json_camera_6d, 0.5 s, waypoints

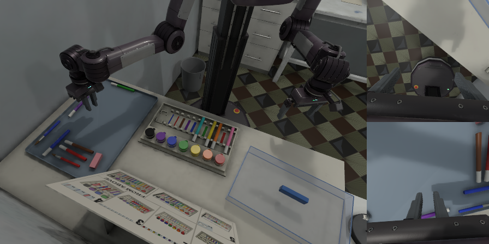R -360 -66 766, -13 63 77, -51 62 -59, 21. L 419 -30 732, -2 57 82, -99 11 -10, 110. Base. Camera 670, 2 -58 -82
{"right": {"position": [-0.360, -0.066, 0.766], "rotation": [0.852, 0.464, -0.241, -0.508, 0.624, -0.594], "gripper": 0.021}, "left": {"position": [0.419, -0.030, 0.732], "rotation": [0.143, 0.812, -0.566, -0.989, 0.105, -0.100], "gripper": 0.110}, "base": [0.000, 0.000, 0.000]}

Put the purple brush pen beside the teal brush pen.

{"right": {"position": [-0.426, -0.088, 0.788], "rotation": [0.008, 0.815, -0.579, -0.999, -0.013, -0.032], "gripper": 0.021}, "left": {"position": [0.419, -0.030, 0.732], "rotation": [0.143, 0.812, -0.565, -0.989, 0.104, -0.100], "gripper": 0.110}, "base": [0.000, 0.000, 0.000]}
